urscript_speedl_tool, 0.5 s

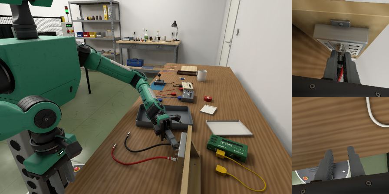R -212 385 299, 9 100 -3, -33 0 -94, 26. L 110 430 500, 32 17 -93, -6 -98 -20, 11. Base. Camera 511, 0 41 91, 100 0 0

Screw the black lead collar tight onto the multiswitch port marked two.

speedl(in_tool([0.000, 0.000, 0.000, 0.00, 0.00, 0.00]), a=5) # right
rq_move(194) # right
speedl(in_tool([-0.001, 0.001, 0.004, 0.89, 0.00, 0.63]), a=5) # left
rq_move(239) # left
set_base([0.000, 0.000, 0.000])
